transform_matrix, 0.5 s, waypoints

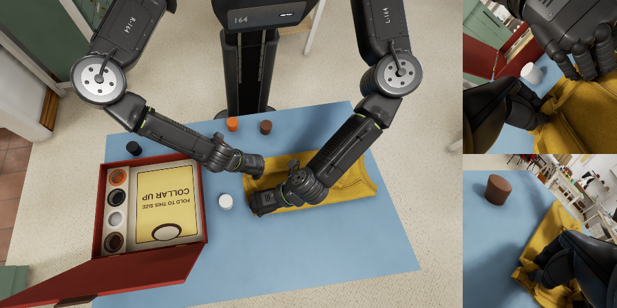R 418 -66 816, 0 2 -100, -2 100 2, 3, tips 12 26 105, 17 41 105, 3 42 106, -11 39 102, -23 39 92. L 529 -61 816, 0 -3 -100, -2 100 -3, 2, tips 12 -30 105, 18 -45 106, 3 -45 106, -11 -40 103, -23 -40 92. Base. Camera 672 -136 1529, -40 1 -91, 12 99 -4
right matrix: -1.000 -0.018 0.004 0.418 -0.018 1.000 0.016 -0.066 -0.005 0.016 -1.000 0.816; gripper: 0.003; thumb: 0.012 0.026 0.105; index: 0.017 0.041 0.105; middle: 0.003 0.042 0.106; ring: -0.011 0.039 0.102; little: -0.023 0.039 0.092
left matrix: -1.000 -0.020 0.003 0.529 -0.020 0.999 -0.025 -0.061 -0.002 -0.025 -1.000 0.816; gripper: 0.002; thumb: 0.012 -0.030 0.105; index: 0.018 -0.045 0.106; middle: 0.003 -0.045 0.106; ring: -0.011 -0.040 0.103; little: -0.023 -0.040 0.092
base: 0.000 0.000 0.000

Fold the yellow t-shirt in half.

right matrix: -1.000 -0.017 -0.004 0.418 -0.017 1.000 -0.006 -0.065 0.004 -0.006 -1.000 0.829; gripper: 0.000; thumb: 0.017 0.063 0.087; index: 0.015 0.022 0.095; middle: 0.004 0.030 0.100; ring: -0.011 0.038 0.102
left matrix: -1.000 -0.020 -0.007 0.531 -0.020 0.999 -0.038 -0.059 0.008 -0.038 -0.999 0.829; gripper: 0.000; thumb: 0.017 -0.065 0.086; index: 0.015 -0.023 0.095; middle: 0.004 -0.034 0.100; ring: -0.011 -0.038 0.103
